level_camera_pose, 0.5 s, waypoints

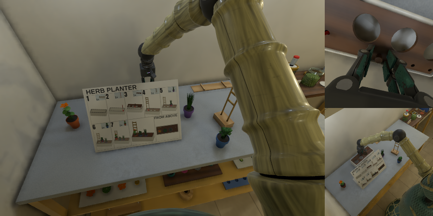R -87 558 806, -4 98 17, -98 0 -21, 32. Base. Head -12 43. Camera 666, 0 68 73, 100 0 0
R478640452496598517402500479032 B500500500 E500500

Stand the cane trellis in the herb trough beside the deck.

R479630451496599516403500477032 E499501
